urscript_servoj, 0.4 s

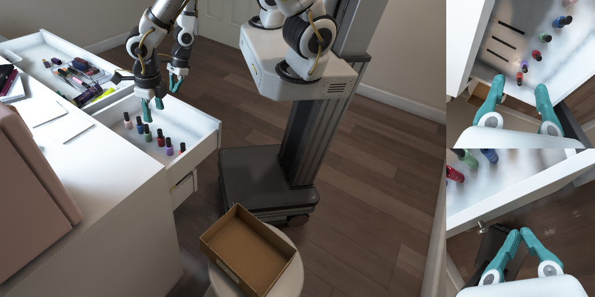R joints 5 44 16 125 -7 -5 -25, 416 -78 704, 26 22 -94, 60 -80 -2, 0. L joints 8 35 8 106 -8 39 -23, 467 183 797, 0 0 -100, -47 -88 0, 50. Torso joints 561. Camera 376 801 1252, -13 -70 -71, -99 14 4
servoj([0.0914, 0.7767, 0.2757, 2.1786, -0.1257, -0.0849, -0.4306]) # right
rq_move(255) # right
servoj([0.1330, 0.6102, 0.1457, 1.8566, -0.1370, 0.6838, -0.3959]) # left
rq_move(78) # left
set_torso([0.561])

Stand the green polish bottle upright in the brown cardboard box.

servoj([0.2197, 0.8872, 0.3324, 2.1861, -0.2854, -0.2182, -0.5361]) # right
servoj([-0.0087, 0.8752, 0.1655, 1.6203, -0.2126, 0.6591, -0.4074]) # left
